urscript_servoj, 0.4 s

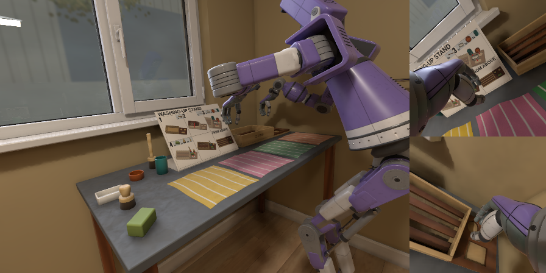R joints 54 37 -12 108 29 -90 27, 553 -294 157, 0 0 -100, 99 -14 0, 27, tips 14 26 125, 21 68 125, 4 68 125, -13 69 122. L joints 93 63 -75 137 43 -82 73, 443 177 182, 0 0 -100, -100 1 0, 27, tips 15 -26 124, 21 -68 125, 4 -68 126, -12 -68 122. Torso joints 421. Base. Camera -208 930 329, 74 -64 -21, -66 -74 -8
servoj([0.9477, 0.6506, -0.2061, 1.8839, 0.5050, -1.5768, 0.4637]) # right
rq_move(182) # right
set_thumb([0.014, 0.026, 0.125]) # right
set_index([0.021, 0.068, 0.125]) # right
set_middle([0.004, 0.068, 0.125]) # right
set_ring([-0.013, 0.069, 0.122]) # right
servoj([1.6316, 1.0976, -1.3033, 2.3907, 0.7578, -1.4382, 1.2729]) # left
rq_move(183) # left
set_thumb([0.015, -0.026, 0.124]) # left
set_index([0.021, -0.068, 0.125]) # left
set_middle([0.004, -0.068, 0.126]) # left
set_ring([-0.012, -0.068, 0.122]) # left
set_torso([0.421])
set_base([0.000, 0.000, 0.0000])

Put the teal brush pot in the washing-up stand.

servoj([0.8110, 0.6615, -0.2102, 2.0997, 0.4973, -1.6202, 0.5311]) # right
rq_move(181) # right
set_thumb([0.015, 0.026, 0.125]) # right
set_index([0.021, 0.067, 0.125]) # right
set_ring([-0.013, 0.068, 0.122]) # right
servoj([1.6325, 1.0971, -1.3028, 2.3911, 0.7583, -1.4396, 1.2730]) # left
set_index([0.021, -0.067, 0.125]) # left
set_middle([0.004, -0.069, 0.126]) # left
set_ring([-0.012, -0.069, 0.122]) # left
